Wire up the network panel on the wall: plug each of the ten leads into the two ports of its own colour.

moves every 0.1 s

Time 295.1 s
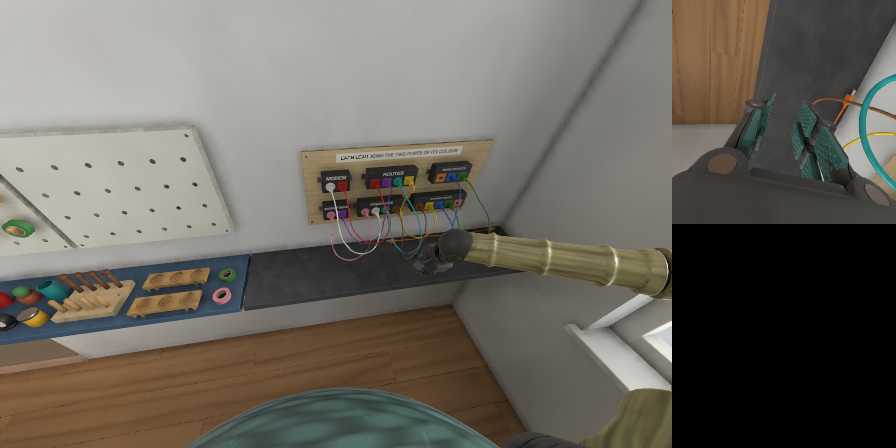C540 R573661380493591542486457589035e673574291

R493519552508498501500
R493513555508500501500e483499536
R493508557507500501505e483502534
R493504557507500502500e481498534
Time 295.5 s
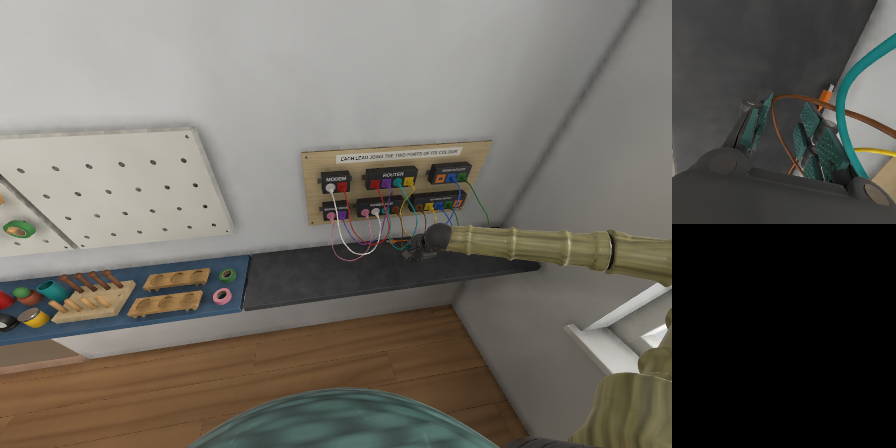C540 R570668403491586551485449584040e666574306

R493501554506501502500e481497531
R494497544505501501500e484498525
R495497531504500500500
R497496517
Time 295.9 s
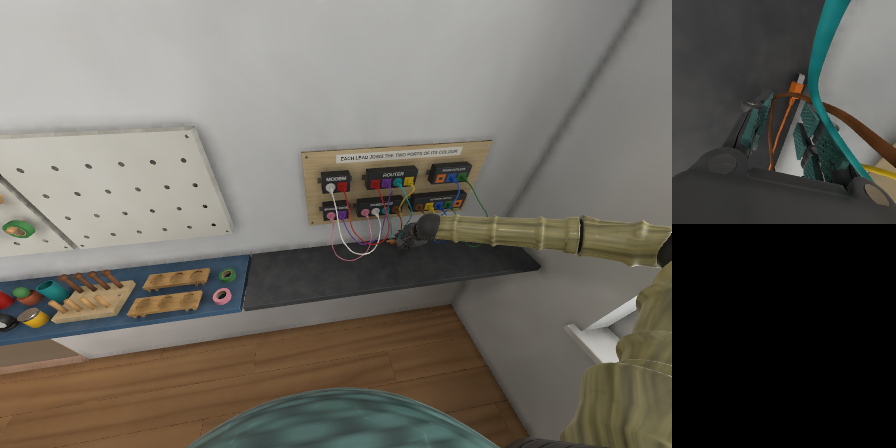C540 R568668420491582556486443581040e659573316

hold
R499499501
hold
R500499500
R501499500
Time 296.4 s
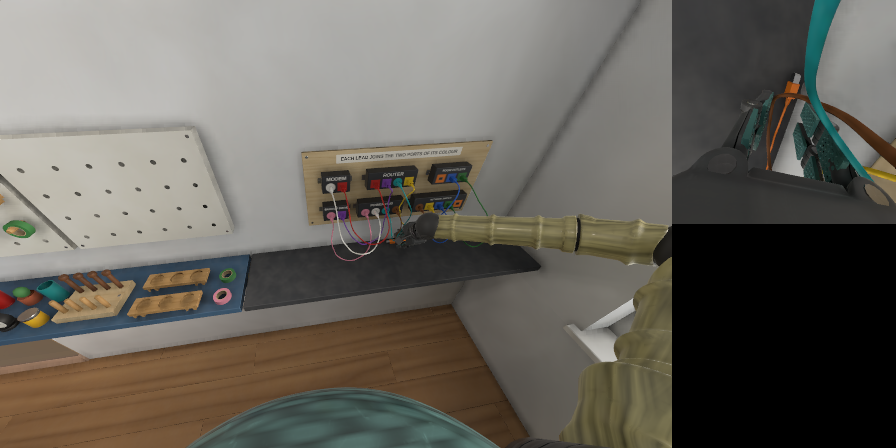C540 R568668420491582556486443581040e658573317

hold
hold
R499501502498500500497
R498503505494500499491
